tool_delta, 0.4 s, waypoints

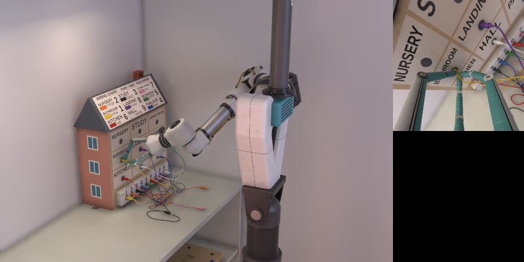R -274 825 2019, -74 55 39, 49 84 -25, 4, tips 0 -12 198, 5 6 199, -3 5 199. Base. Camera 1011, 0 33 94, 100 1 0

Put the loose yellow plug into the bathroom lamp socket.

R501499499501500500507t500512496i480486490m518486491 B500500500
